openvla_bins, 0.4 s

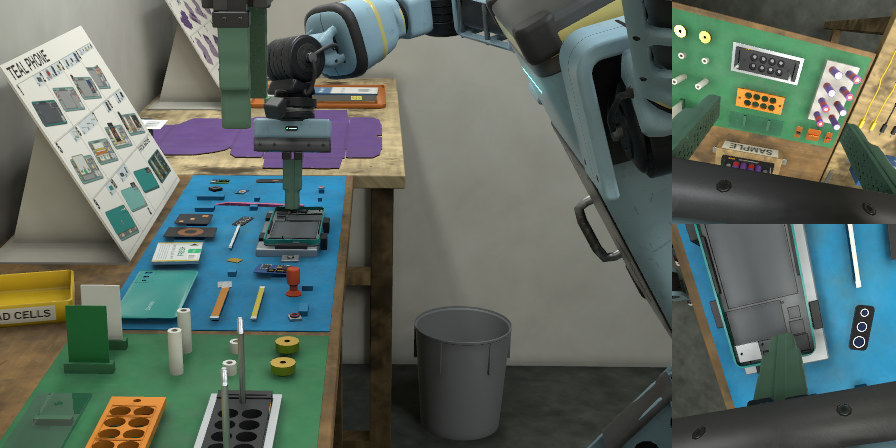R -65 -33 1619, -1 100 4, -100 -1 4, 0. L -70 -99 849, 0 96 29, -4 29 -95, 110. Base. Camera 477, 0 -96 -29

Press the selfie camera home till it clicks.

128 116 124 136 128 128 1 128 128 128 128 128 128 255 128 128 128
